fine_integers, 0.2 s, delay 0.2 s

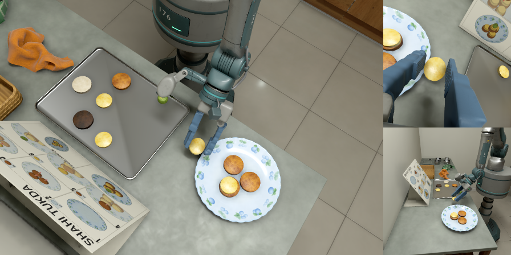R 468 335 901, 68 12 -72, 28 -96 10, 41. Camera 761 487 1745, -36 -19 -91, -63 77 8
46820,33466,90108,-28657,-4661,-11660,4138

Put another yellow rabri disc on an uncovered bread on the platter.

45116,43326,89783,-27875,-6439,-11400,4063
